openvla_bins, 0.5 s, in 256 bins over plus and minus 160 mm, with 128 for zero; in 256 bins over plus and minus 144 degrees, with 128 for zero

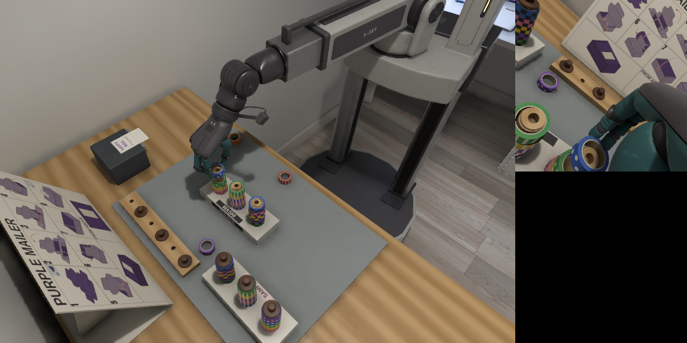R -106 -9 892, 2 63 77, -72 54 -43, 30, tips 15 21 122, 24 68 123, 6 65 123, -8 29 68, -17 31 60. Base. Camera 805, -1 -64 -77

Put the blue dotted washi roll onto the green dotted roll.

128 139 141 128 128 128 45 128 123 129 128 130 128 128 129 128 128 129 128 128 128 130 128 128 128
